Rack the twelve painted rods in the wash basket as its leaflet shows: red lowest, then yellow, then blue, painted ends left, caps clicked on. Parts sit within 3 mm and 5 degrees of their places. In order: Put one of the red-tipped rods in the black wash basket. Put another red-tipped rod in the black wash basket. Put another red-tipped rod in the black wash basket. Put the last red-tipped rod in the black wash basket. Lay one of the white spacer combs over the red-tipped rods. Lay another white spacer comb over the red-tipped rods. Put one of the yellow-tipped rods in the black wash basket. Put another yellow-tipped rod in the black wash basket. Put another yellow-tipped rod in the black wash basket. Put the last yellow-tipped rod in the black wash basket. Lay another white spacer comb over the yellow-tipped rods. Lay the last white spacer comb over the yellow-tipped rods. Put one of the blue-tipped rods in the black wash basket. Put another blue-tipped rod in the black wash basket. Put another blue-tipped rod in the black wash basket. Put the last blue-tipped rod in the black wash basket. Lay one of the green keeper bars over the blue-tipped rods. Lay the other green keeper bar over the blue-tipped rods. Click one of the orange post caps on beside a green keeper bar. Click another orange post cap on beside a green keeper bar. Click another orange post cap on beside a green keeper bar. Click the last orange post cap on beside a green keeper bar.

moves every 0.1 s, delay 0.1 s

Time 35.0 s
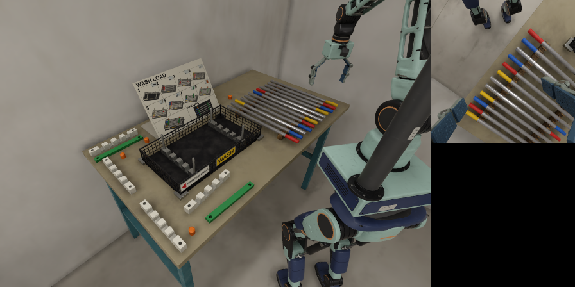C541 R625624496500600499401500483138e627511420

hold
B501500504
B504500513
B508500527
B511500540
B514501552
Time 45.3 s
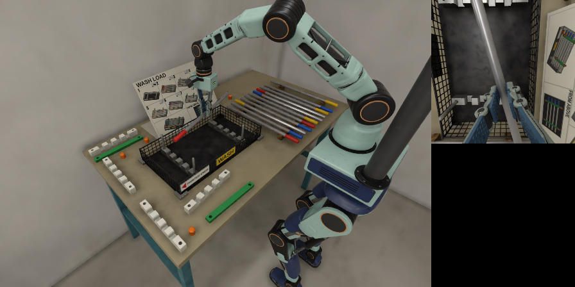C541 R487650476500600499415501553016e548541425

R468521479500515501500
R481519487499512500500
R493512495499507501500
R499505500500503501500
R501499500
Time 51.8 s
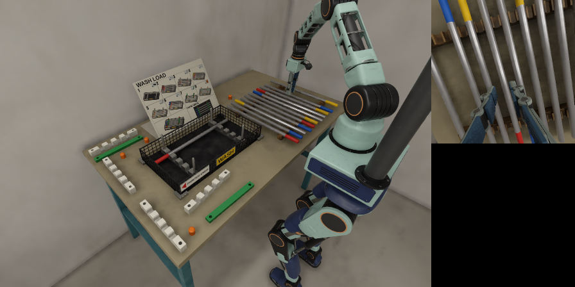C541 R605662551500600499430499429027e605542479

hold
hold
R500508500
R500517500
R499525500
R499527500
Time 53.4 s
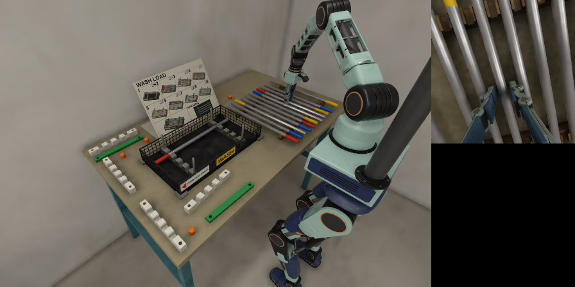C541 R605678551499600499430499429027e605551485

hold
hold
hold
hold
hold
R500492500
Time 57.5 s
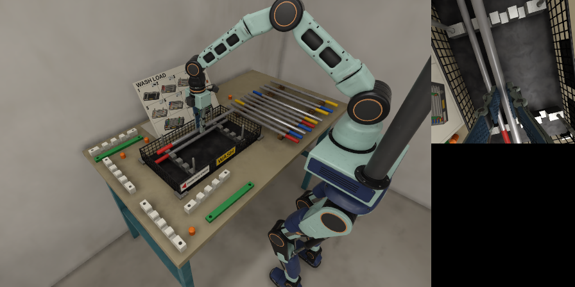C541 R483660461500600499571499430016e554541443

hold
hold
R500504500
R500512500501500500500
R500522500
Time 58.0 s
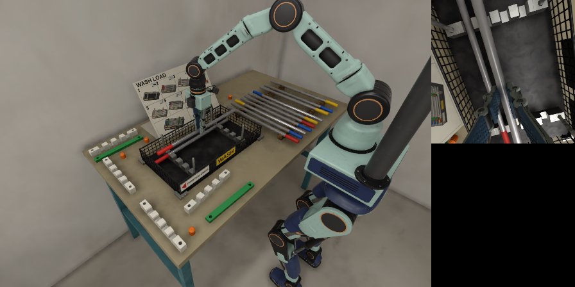C541 R483662462500600499571499429016e554542443

R500527499
R501527500
R501522500
R500516500
R500513500
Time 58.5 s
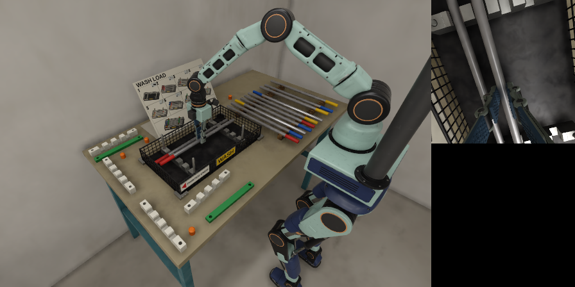C541 R483676461500600499571499429016e549549444

R500509500
R501505500500500500500
hold
R500498500
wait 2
R500501500500500500514
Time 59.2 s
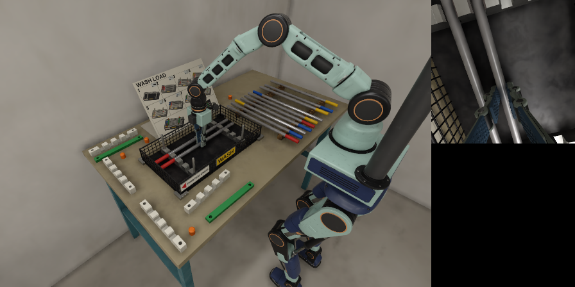C541 R483681461500600499571499430016e547553445

R500501500500500500511
hold
hold
R501497500500501500500
R501490500500504500500
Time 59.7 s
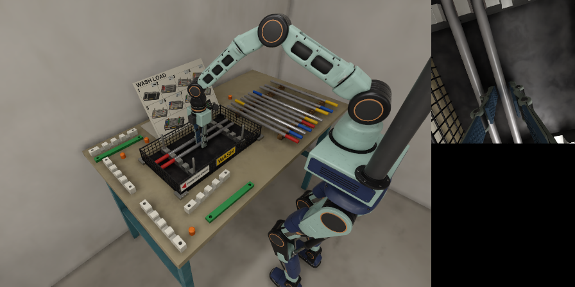C541 R483681461500600499571499429027e547553445

R504481502500509500500
R508472505500514500500
R514468509500517500500
R521470513500518499500
R528474519499519499500
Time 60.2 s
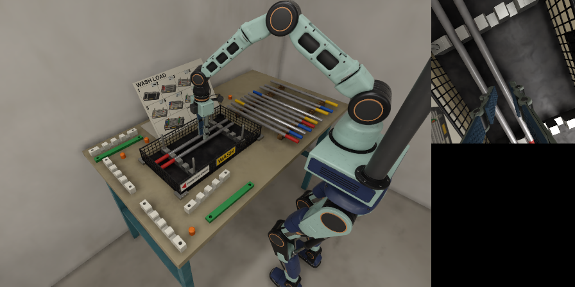C541 R488668464500600500553500415027e552545443

R534479523499519500500
R540484527500518500500
R543489529500517499500
R545494529499516499500
R545497530499515499500
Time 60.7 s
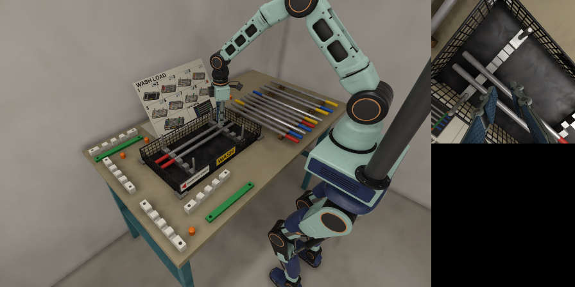C541 R508659478500600500521500402027e565532445

R545498531500515499500
R545499530500515499500
R547501531500516499500
R546500531500516500500
R547500531500517500500
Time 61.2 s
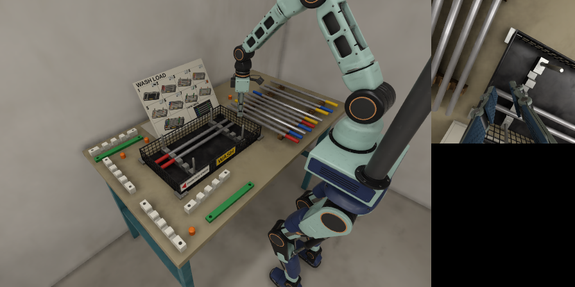C541 R533658495500600499492499400027e576527450

R546500530500517499500
R545500530500515499500
R546500531500513500500
R547500531500512500500
R546501531501512499500
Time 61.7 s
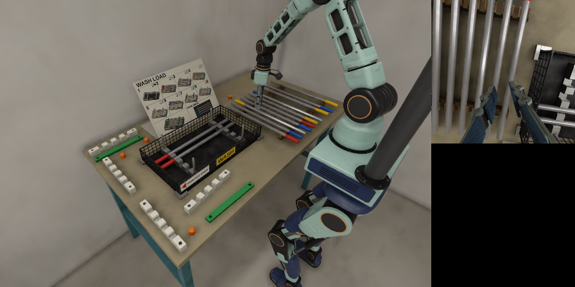C541 R558658512500600499464499407027e587526457

R545502530501513499500e512505512
R545504530500514500500e512507514
R540505526500516500500e511509515
R532506521500518500500
R519506513501515499500
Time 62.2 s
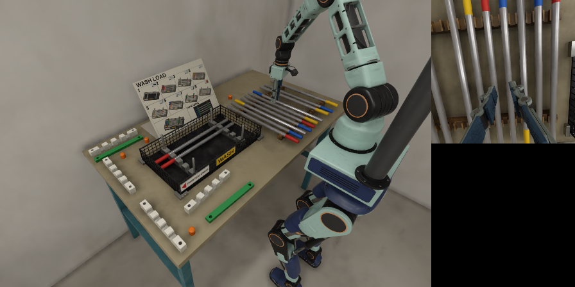C541 R580660527500600499440499420027e594530465

R510505506501510499500
R502503502500506500500
R500501500500503500500
R500500500
R500500500
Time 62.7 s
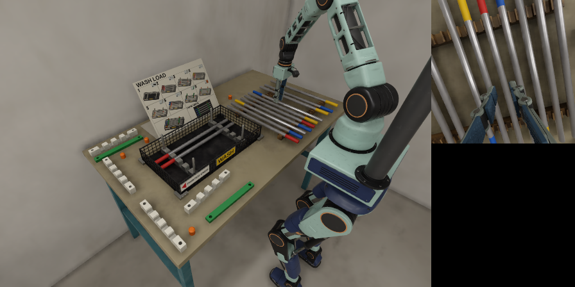C541 R584662530500600499430499429027e595532467

hold
R500505500
R500512500
R500520500
R500526500
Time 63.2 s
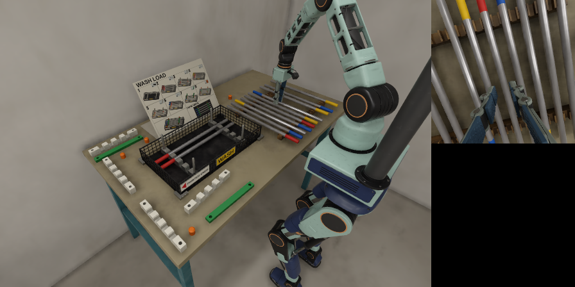C541 R584665530500600499430499429027e595533468

R500527499
R499523500
R500517500
R500512500
R500507500
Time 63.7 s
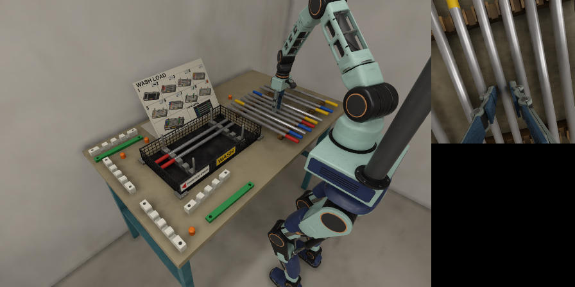C541 R584677530500600499430499429027e593540474

hold
hold
R501499500500500500473
hold
hold
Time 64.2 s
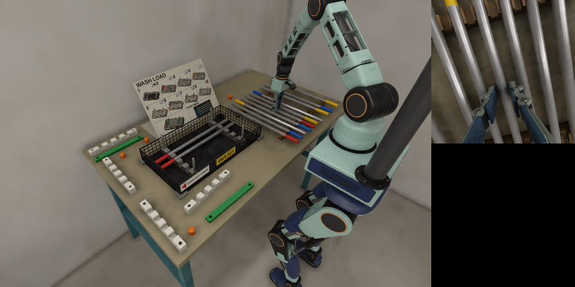C541 R584678530500600499430499429021e593541475

R500500500
hold
hold
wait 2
R500492500
R500481500
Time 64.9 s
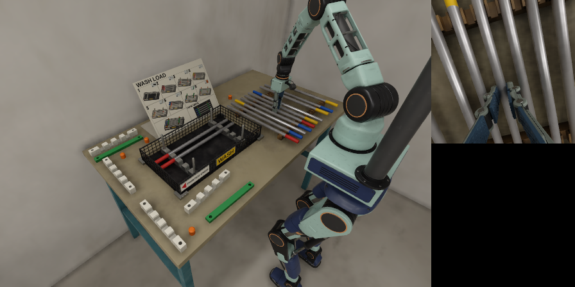C541 R584678529500600499430499429016e593541475

R500464501501502500500
R499450499501505500500
R494447496500510500500
R488454491500515500500
R480464484500518500500
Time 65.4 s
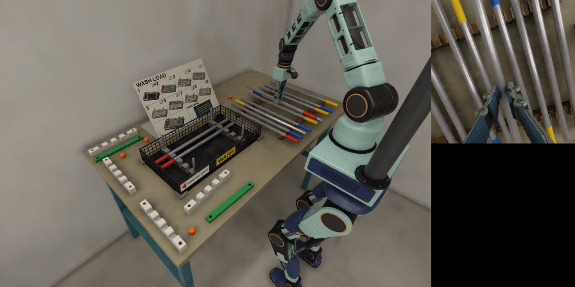C541 R584660529500600499424500435016e594531466

R473471478500518500500
R466479473500517500500
R460487469500517501500
R458493466500516501500
R457496465499515500500
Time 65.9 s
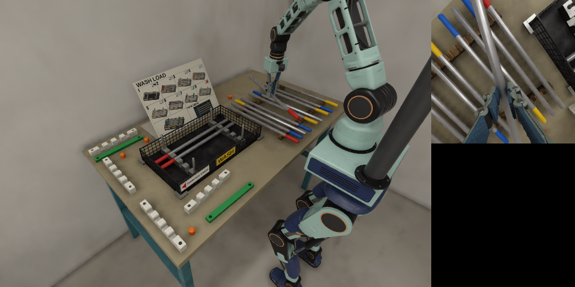C541 R568648516500600500406500466016e588522451

R458497466499515500500
R458497467499515500500
R458497466500515501500
R456497464499516501500
R457497465499516500500
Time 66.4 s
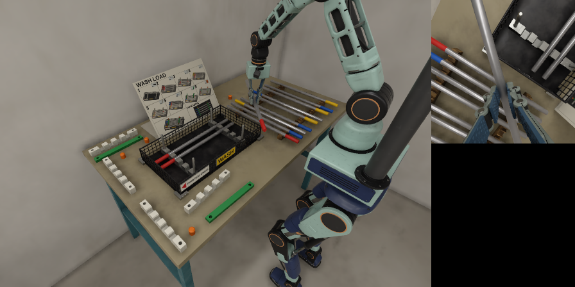C541 R545647498500600500400500496016e578520439

R457498465499516500500
R458498466500515501500
R458497466500515501500e481506478
R457496466500516501500
R457497465499515500500
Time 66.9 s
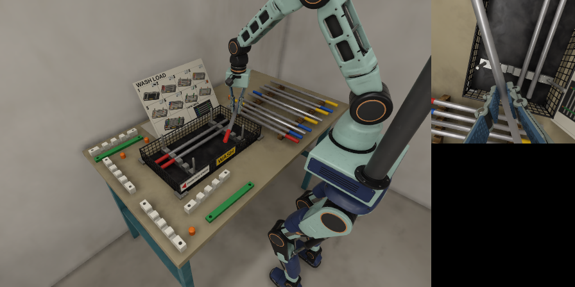C541 R522647479500600500404500528016e568523428

R458498465499514500500
R458500466500513501500
R459504467500514501500
R463508469500515501500
R474514478499516501500
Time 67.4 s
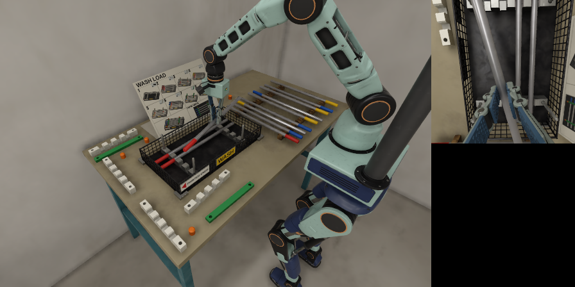C541 R499649460501600500416501554016e557529417

R485518488499514501500
R495519496500508501500
R499516499
R501507500500500500500
R501500501
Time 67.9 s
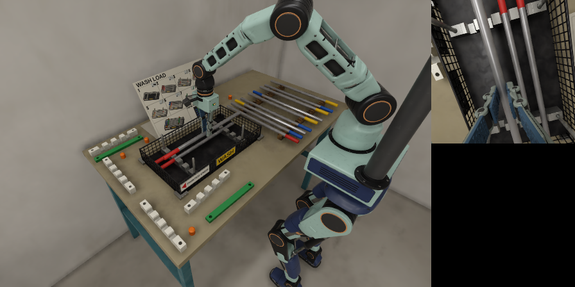C541 R491659454500600499429501570016e549536414

hold
hold
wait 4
R501496500
hold
hold
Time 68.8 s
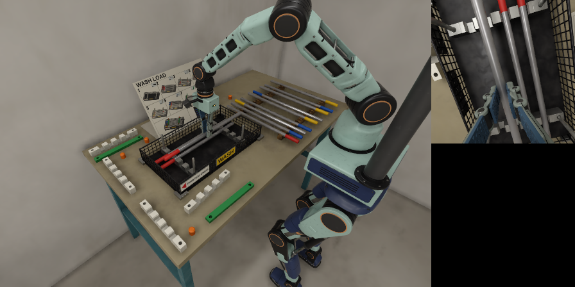C541 R491660454500600499429501570016e549537414

hold
R500505500
R500513499
R500522499
R500527499
R500527500
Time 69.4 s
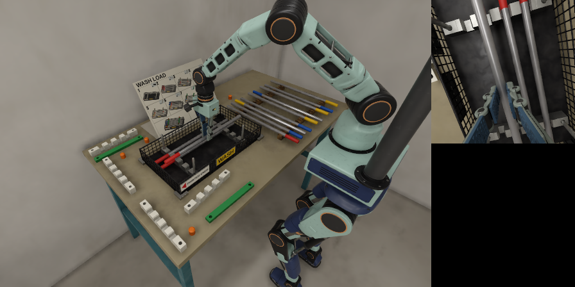C541 R491666454500600499429501570016e546540415

R500522500
R500517500
R500513500
R500508500
R501505499
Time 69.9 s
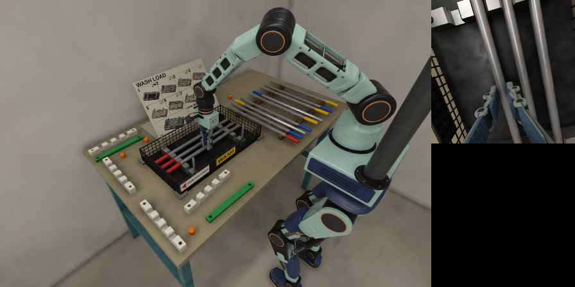C541 R491679454501600499429501570016e542547417

R501501500
hold
R500499500500500500500
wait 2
R500497500
hold
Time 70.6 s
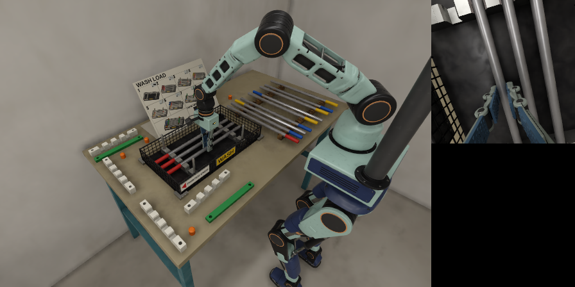C541 R491681454500600499429501570016e541548417

hold
hold
R500500500500500500514
R500500500500500500511
hold
hold
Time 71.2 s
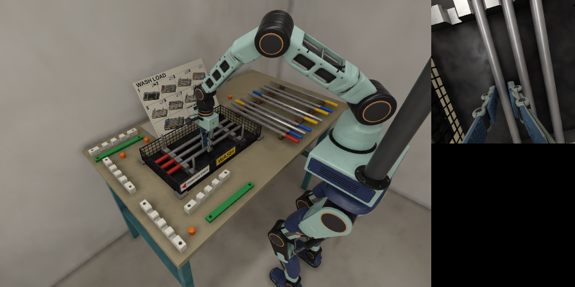C541 R491681454500600499429501570027e541548417

hold
R501497500500498500500
R501493500500495500500
R502485501500490500500
R504478502500485500500
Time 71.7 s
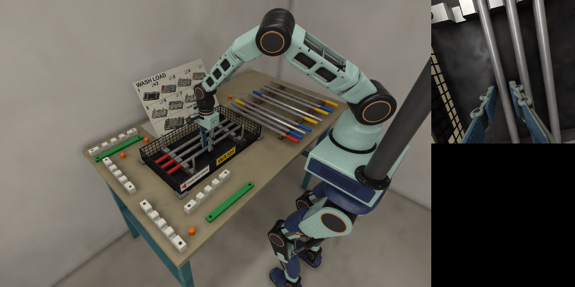C541 R492678454500600499425501566027e542547417

R508475505500483500500
R512476508500482500500
R515478511500481500500
R518480513500482500500
R522483516500482499500
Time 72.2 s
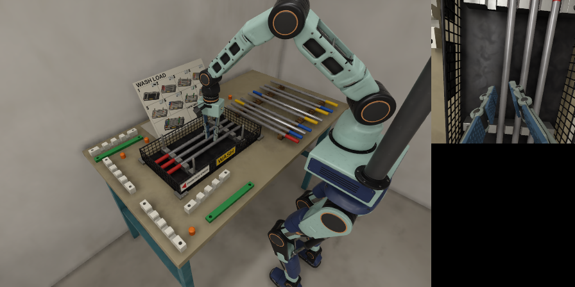C541 R497666458500600499408500538027e549537420

R526485518500481499500
R529488520500481500500
R532490523500481500500
R536493525500482499500
R539495527500482499500
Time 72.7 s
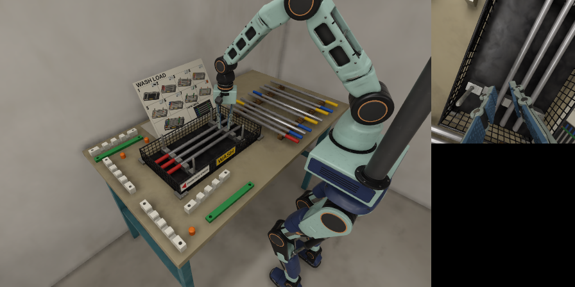C541 R512659468500600500400500504027e560528428

R542497530500483500500
R543499531500485500500
R544501531500485499500
R545501531500485499500
R543502529500484499500
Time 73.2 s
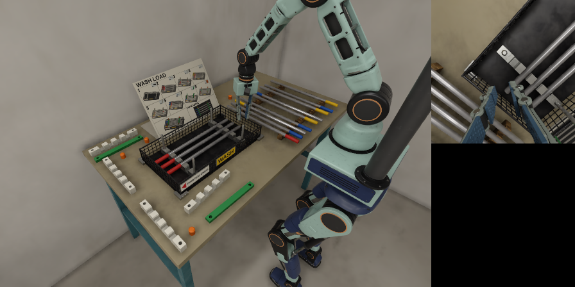C541 R535658485500600499404500473027e572524439

R540502528500482500500
R535503525500482500500
R530504521500482499500
R522506515500482499500
R514506510501482500500
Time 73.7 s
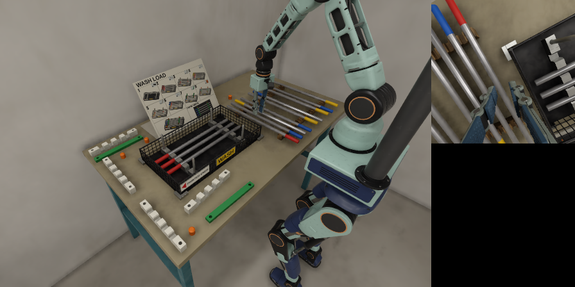C541 R554660498500600499418499443027e583523449

R508504506501486500500
R503503502500491500500
hold
R500501500500499500500
hold
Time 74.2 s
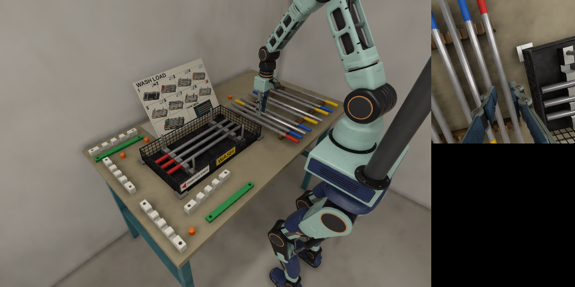C541 R557662500500600499430499429027e586524453

hold
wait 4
R500509500
R499517500
R499524500
R500527500
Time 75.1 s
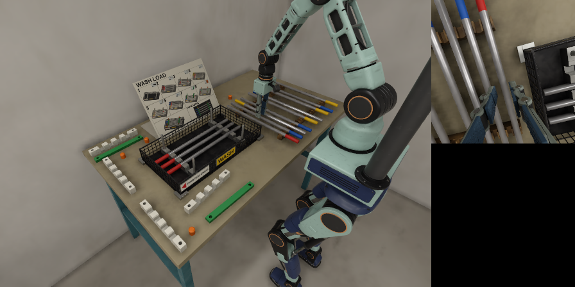C541 R557667500500600499430499429027e584526455

R500526500
R500520500
R500513500
R501509500
hold
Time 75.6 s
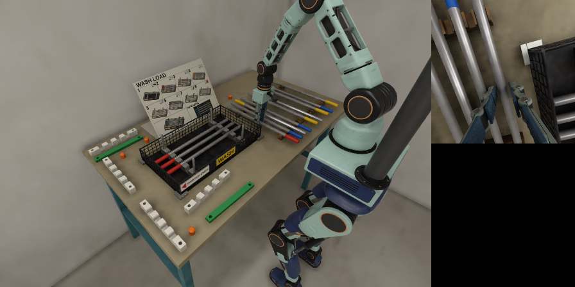C541 R557678500500600499430499429027e581533461

R500501500
hold
R500500500500500499473
hold
R500500500500500500500
hold
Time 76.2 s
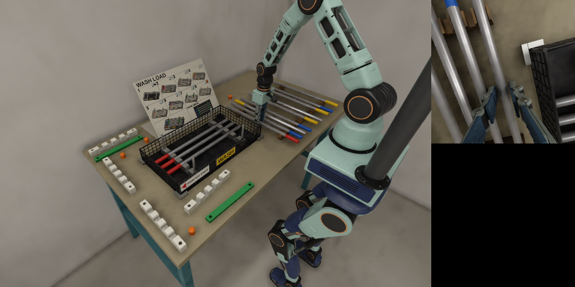C541 R557678500501600499430500429021e580534461

hold
hold
hold
hold
R500492500
R500481500
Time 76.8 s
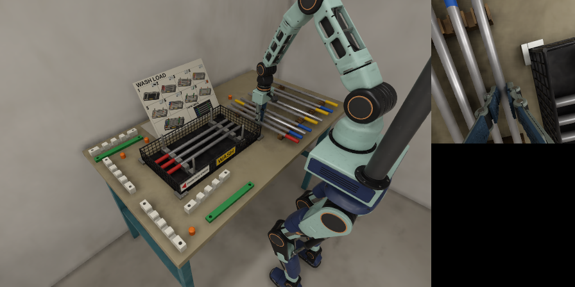C541 R557678500500600499430500429016e580534461

R500463500
R499449500501503500500
R497449498501510500500
R494456495500516501500
R491464492500518501500
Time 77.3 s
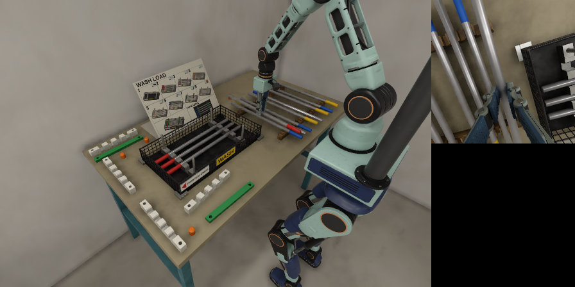C541 R557660500501600499425500434016e585523451

R488468489500518500500
R483473484500518500500
R479477481500519500500
R475483477500518500500
R470488473500518500500
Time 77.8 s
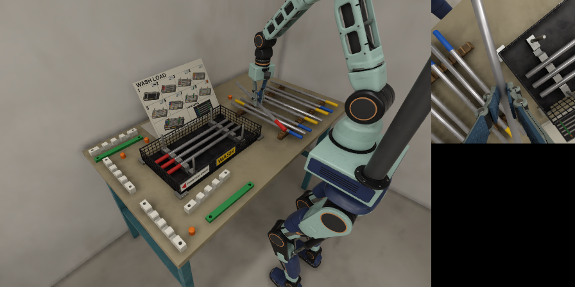C541 R549645493500600499406500466016e586517439

R467493470500518500500
R466495468500518500500
R465497467499518501500
R465498467499517501500
R465498467499518501500
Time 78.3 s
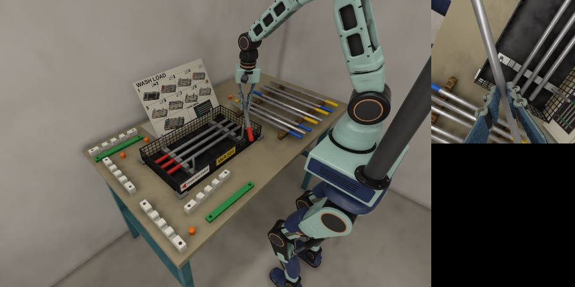C541 R532642477501600500400501501016e580516429

R465497468500518500500
R463497465500518500500
R462499465500517501500
R464503467499517501500
R467506469499518501500
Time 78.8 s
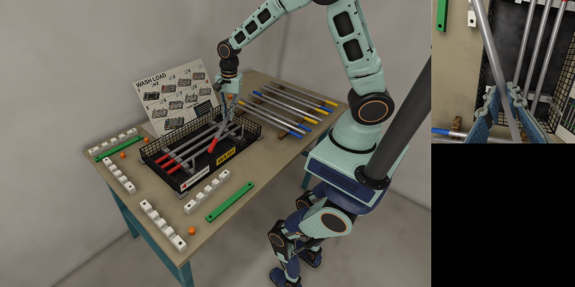C541 R512643458501600500407501536016e570519420

R475510476500518501500
R481514482500518501500
R489520490499515501500
R494525495499513500500
R499524498500508500500
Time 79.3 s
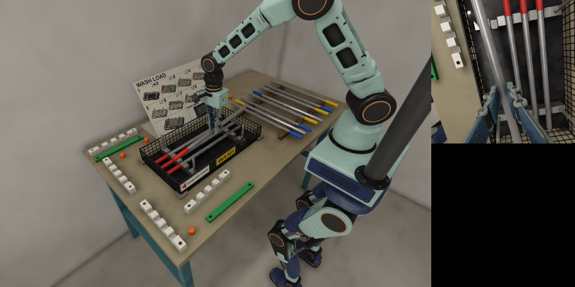C541 R499651447500600499424501565016e560526415

R500518500
R501508500
hold
hold
hold
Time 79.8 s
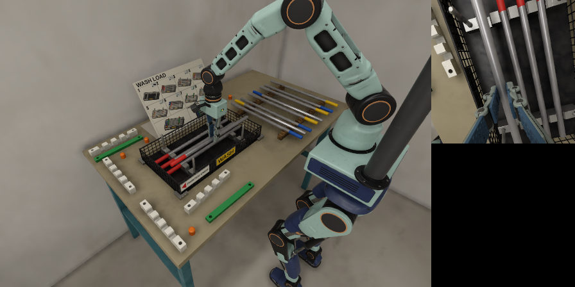C541 R499660446500600499429501571016e555530415

hold
hold
R500504500
R500513500
R501522500
R501527500
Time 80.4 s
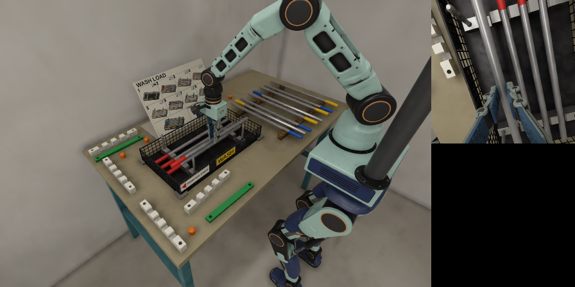C541 R499663446500600499429501570016e554532416

R501525500
R500521500
R500518500
R500514500
R500509500
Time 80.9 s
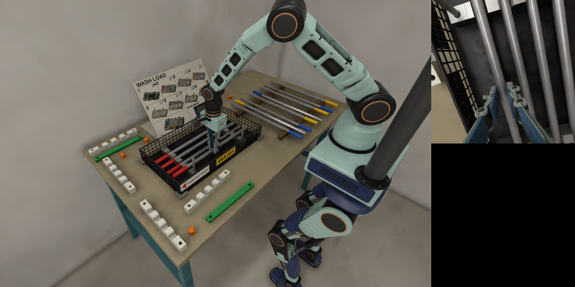C541 R499677446501600499429501570016e547539418

R501504499
R501500500
hold
R500498500
hold
R500497500
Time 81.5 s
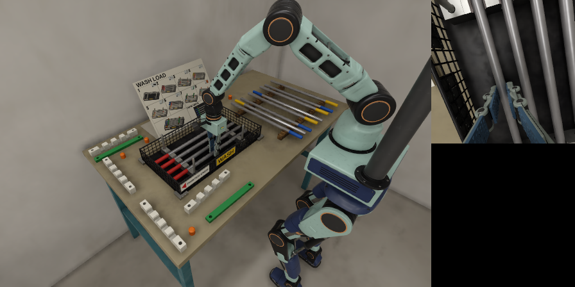C541 R499681446500600499429501570016e546541419

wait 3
R500500500500500500514
R500500500500500500511
hold
hold
R501500500
